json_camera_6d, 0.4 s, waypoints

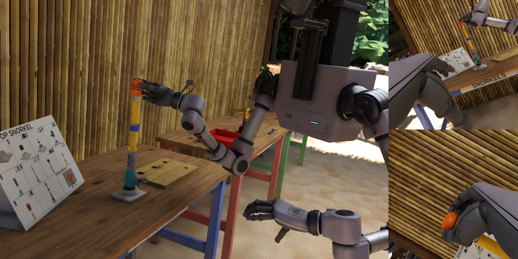R -201 -166 1304, -79 -18 -58, -52 -30 80, 36, tips 16 20 124, 23 71 126, 5 71 125, -12 43 55, -28 40 51. L 199 269 1025, -57 57 59, 68 73 -5, 96, tips 15 12 123, 26 -105 124, 5 -106 125, -16 -106 122, -40 -102 103. Base. Camera 587, 11 -97 -22
{"right": {"position": [-0.201, -0.166, 1.304], "rotation": [0.324, -0.935, -0.144, -0.518, -0.302, 0.800], "gripper": 0.036, "thumb": [0.016, 0.020, 0.124], "index": [0.023, 0.071, 0.126], "middle": [0.005, 0.071, 0.125], "ring": [-0.012, 0.043, 0.055], "little": [-0.028, 0.040, 0.051]}, "left": {"position": [0.199, 0.269, 1.025], "rotation": [0.457, -0.370, 0.809, 0.679, 0.732, -0.048], "gripper": 0.096, "thumb": [0.015, 0.012, 0.123], "index": [0.026, -0.105, 0.124], "middle": [0.005, -0.106, 0.125], "ring": [-0.016, -0.106, 0.122], "little": [-0.040, -0.102, 0.103]}, "base": [0.000, 0.000, 0.000]}

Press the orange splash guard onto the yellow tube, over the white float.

{"right": {"position": [-0.202, -0.150, 1.308], "rotation": [0.324, -0.935, -0.144, -0.519, -0.302, 0.799], "gripper": 0.021, "thumb": [0.017, 0.041, 0.119], "index": [0.022, 0.060, 0.123], "middle": [0.005, 0.061, 0.122], "ring": [-0.012, 0.043, 0.056], "little": [-0.027, 0.040, 0.051]}, "left": {"position": [0.199, 0.269, 1.025], "rotation": [0.457, -0.370, 0.809, 0.679, 0.733, -0.048], "gripper": 0.096, "thumb": [0.015, 0.012, 0.123], "index": [0.026, -0.105, 0.124], "middle": [0.005, -0.106, 0.125], "ring": [-0.016, -0.106, 0.122], "little": [-0.040, -0.102, 0.103]}, "base": [0.000, 0.000, 0.000]}
